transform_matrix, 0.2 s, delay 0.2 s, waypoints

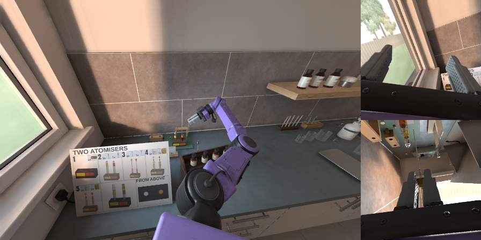R 182 -727 219, 75 39 -53, -46 89 0, 13. L 344 143 593, 53 -82 22, -66 -56 -50, 94. Base. Head -75 33. Camera 74 -86 648, 22 -81 -54, -96 -26 0
right matrix: -0.473 -0.457 0.753 0.182 -0.242 0.889 0.388 -0.727 -0.847 0.001 -0.532 0.219; gripper: 0.013
left matrix: -0.539 -0.658 0.526 0.344 -0.117 -0.560 -0.820 0.143 0.835 -0.503 0.225 0.593; gripper: 0.094
base: 0.000 0.000 0.000
head: -1.304 0.572

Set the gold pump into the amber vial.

right matrix: -0.473 -0.453 0.755 0.224 -0.241 0.891 0.384 -0.732 -0.847 0.000 -0.531 0.203; gripper: 0.007
left matrix: -0.537 -0.660 0.526 0.344 -0.116 -0.560 -0.820 0.144 0.836 -0.501 0.224 0.592
